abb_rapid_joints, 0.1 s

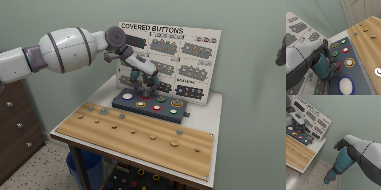R joints 32 119 22 111 -76 62 -146, 663 -413 325, 0 0 -100, 100 0 0, 119, tips 21 -14 152, 30 130 154, 6 130 155. L joints 123 19 -84 57 114 -63 -47, 939 -39 41, 0 -7 -100, -21 98 -7, 0, tips 24 -44 134, 27 -69 136, 9 -56 79. Torso joints 275. Camera 283 -259 486, 78 28 -55, 33 -94 -1
T_ROB_R: MoveAbsJ [32.4,118.9,22.3,111.5,-76.5,62.3,-146.2], vmax, fine, tool0;
T_ROB_R: g_MoveTo 119.0;
T_ROB_R: Set_thumb [21.3,-13.5,151.9];
T_ROB_R: Set_index [30.0,129.6,153.6];
T_ROB_R: Set_middle [5.7,130.3,154.5];
T_ROB_L: MoveAbsJ [123.3,19.3,-83.8,57.2,113.9,-62.7,-46.6], vmax, fine, tool0;
T_ROB_L: g_MoveTo 0.0;
T_ROB_L: Set_thumb [24.0,-43.5,133.6];
T_ROB_L: Set_index [27.4,-68.8,136.0];
T_ROB_L: Set_middle [8.9,-55.7,78.9];
Set_torso [275.3];

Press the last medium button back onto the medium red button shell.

T_ROB_R: MoveAbsJ [32.3,118.8,22.3,111.5,-76.5,62.3,-146.3], vmax, fine, tool0;
T_ROB_L: MoveAbsJ [123.1,19.4,-83.7,57.5,113.5,-62.2,-46.9], vmax, fine, tool0;
T_ROB_L: Set_thumb [25.2,-54.3,128.4];
T_ROB_L: Set_index [29.3,-58.8,130.6];
T_ROB_L: Set_middle [8.9,-54.9,79.4];
